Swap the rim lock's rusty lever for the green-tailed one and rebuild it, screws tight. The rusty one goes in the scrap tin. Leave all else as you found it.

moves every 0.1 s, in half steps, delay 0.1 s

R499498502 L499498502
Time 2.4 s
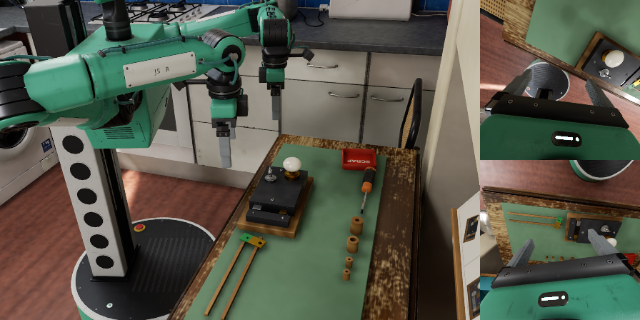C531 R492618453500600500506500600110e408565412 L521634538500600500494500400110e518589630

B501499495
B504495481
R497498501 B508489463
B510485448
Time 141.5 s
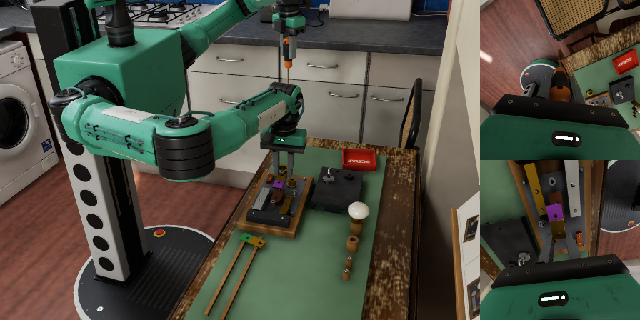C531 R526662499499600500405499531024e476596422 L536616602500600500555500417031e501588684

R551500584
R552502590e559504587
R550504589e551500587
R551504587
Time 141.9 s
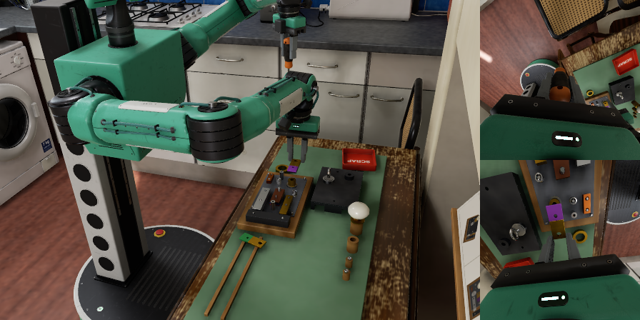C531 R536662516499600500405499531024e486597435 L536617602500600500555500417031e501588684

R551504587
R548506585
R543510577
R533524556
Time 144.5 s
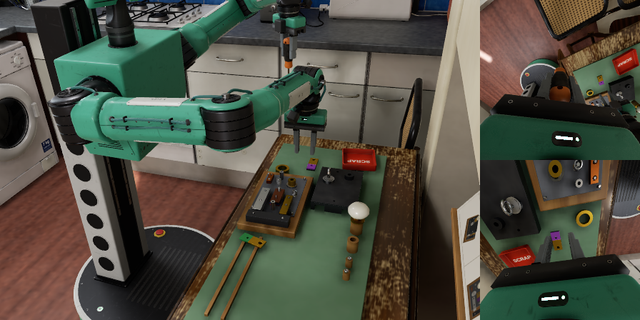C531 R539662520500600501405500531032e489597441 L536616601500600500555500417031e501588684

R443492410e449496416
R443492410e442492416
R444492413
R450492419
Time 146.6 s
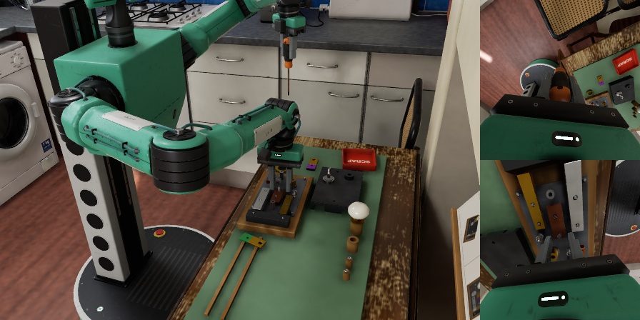C531 R522671492500600500405500531032e471600416 L536616602500600500555500417031e501588684

hold
hold
hold
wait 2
R498486499
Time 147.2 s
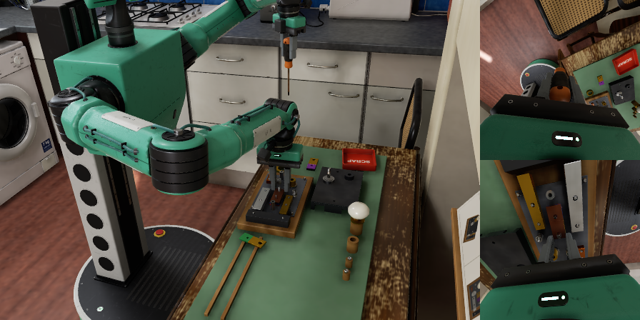C531 R522671492501600500405501531024e471600415 L536616602500600500555500417031e501588684

R500470500
R502450504
R512436510500500500500
R533444526500498500500e528474534
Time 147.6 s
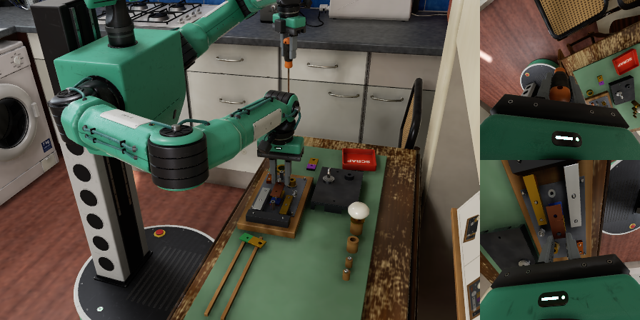C531 R523664492501600500405501531024e470598415 L536616601500600500555500417031e501588684

R553468543500496500500e543480551
R569488556500496500500
R579496562500496500500
R583498564500496500500
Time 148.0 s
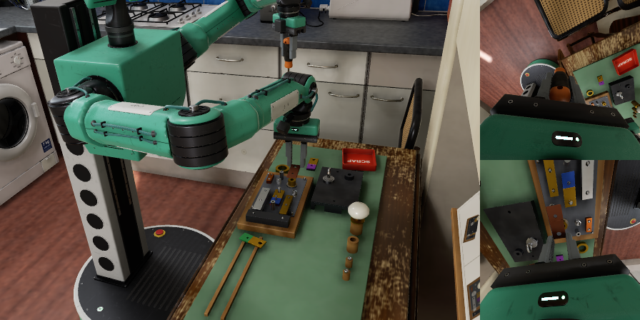C531 R535658502500600500404500529024e479594425 L536616602500600500555500417031e501588684

R581498566501494498500
R581498566e549510590
R581498563501496498500e547506598
R583498564499494497500
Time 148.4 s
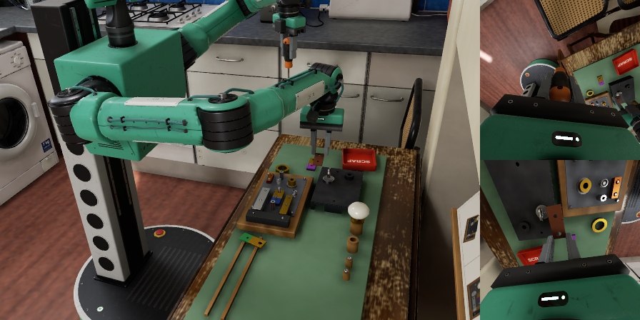C531 R556658518499600500403499525024e493596449 L536616602500600500555500417031e501588684

R583498564499494497500
R583498564501494498500
R581500563501496498500
R572504555499496497500
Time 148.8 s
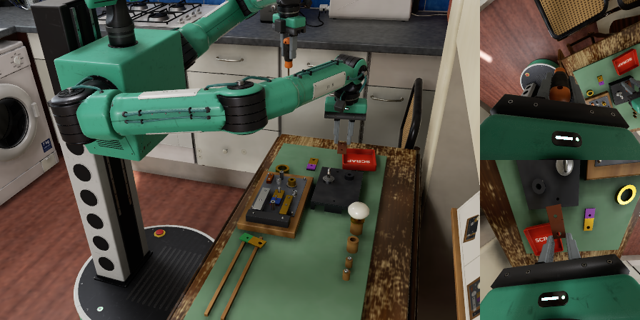C531 R574658531499600501402499521024e500600474 L536616602500600500555500417031e501588684

R563508550499496497500
R547520537
R523526519e494538577
Re497530527
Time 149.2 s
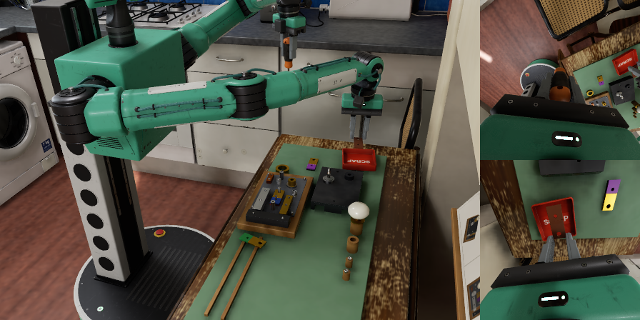C531 R584662540500600500402500519024e500606497 L536616602500600500555500417031e501588684

R499504494501500498500
hold
hold
hold
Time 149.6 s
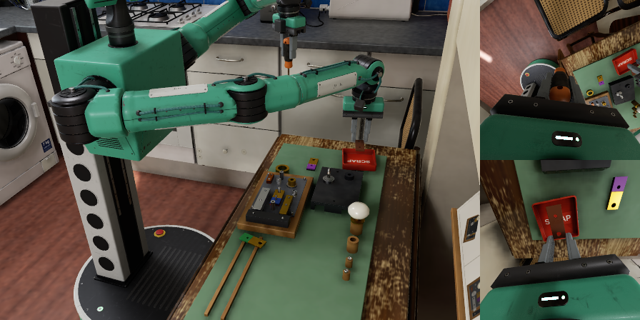C531 R584663539500600501402500519024e500607497 L536616601500600500555500417031e501588683

hold
hold
R493498496
hold
hold
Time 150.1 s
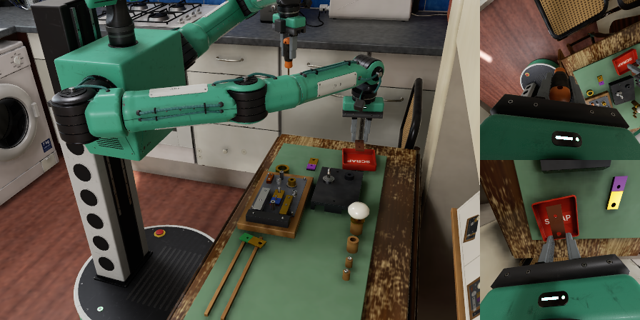C531 R584663539500600501402500519024e501607496 L536616602500600500555500417031e501588684

hold
R496498500
R494506501
R493516503499498497500
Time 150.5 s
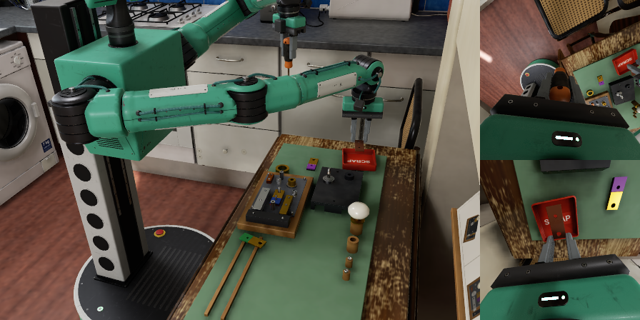C531 R584663539500600501402500519024e501607496 L536616602500600500555500417031e501588684

R494532506498496496500
R494544506498496496500
R494548506499498497500
R494542501
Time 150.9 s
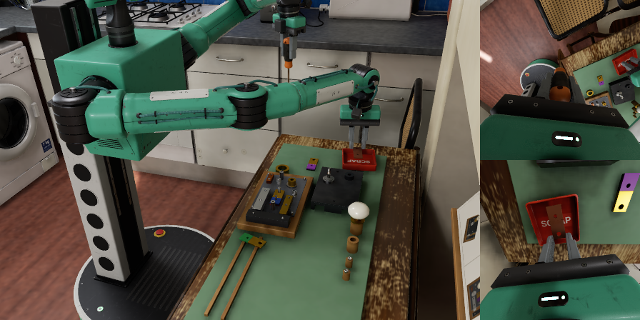C531 R583671541502600499401502517024e501611495 L536616602500600500555500417031e501588684

R496532500
R497518498
R497506498
R497500498501500498510
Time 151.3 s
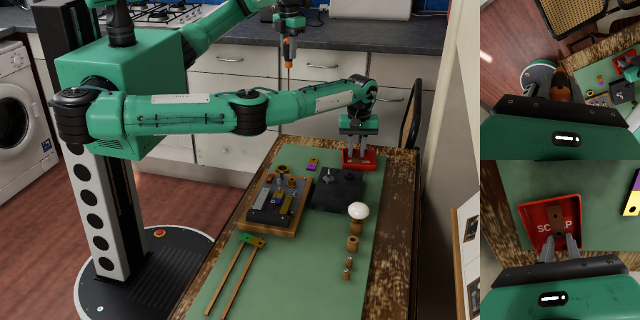C531 R583677541502600500401502517024e500615496 L536616602500600500555500417031e501588684

hold
hold
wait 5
R497496501
hold
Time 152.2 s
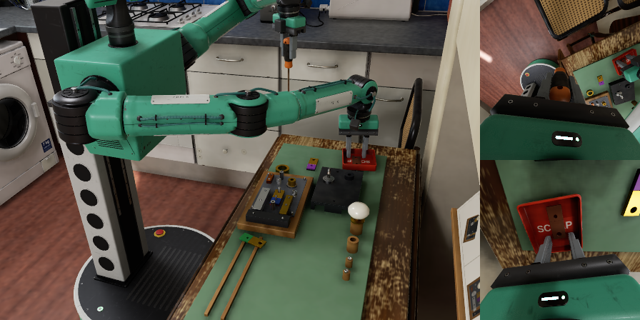C531 R583677541503600500402503517034e500615495 L536616602500600500555500417031e501588684

hold
hold
R497484498
R497466498
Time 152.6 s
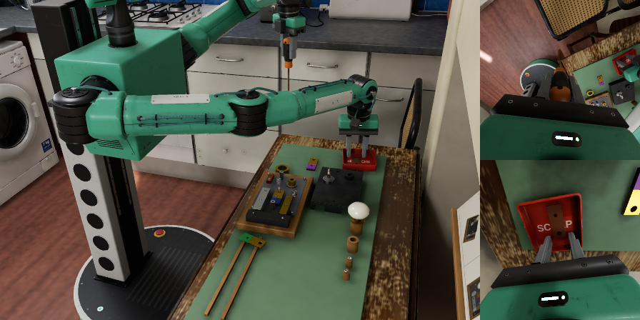C531 R584677541503600500402503517034e500615495 L536616602500600500555500417031e501588684

R495438497
R492420495500502500500
R482422479500512500500
R468442461500522500500e499466426
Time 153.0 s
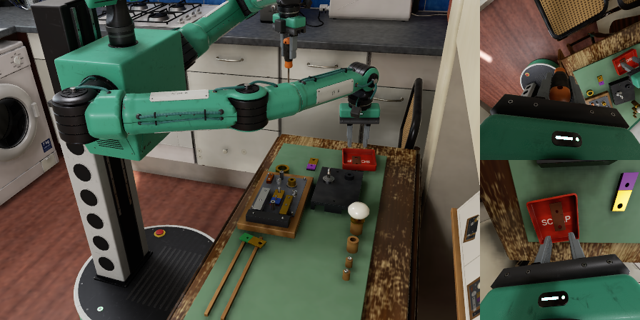C531 R583664541503600500402503518034e501608490 L536616602500600500555500417031e501588684

R451466436500534500500
R440486419500544500500
R434496413502550501500
R431498414502552501500e472500383
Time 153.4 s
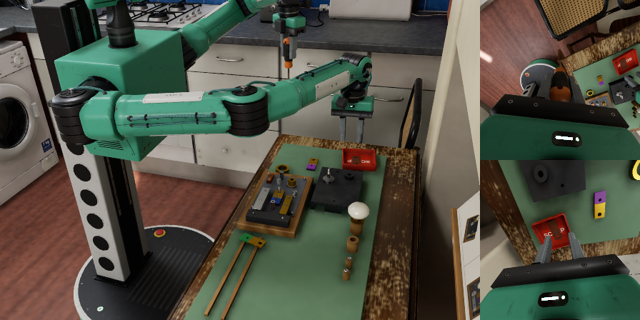C531 R573658527504600499410504544034e498605464 L536616601500600500555500417031e501588683

R431498414502552501500e469500393
R432500412502550501500e463502398
R432500412502550501500e458500405
R432502412502550501500e452500408
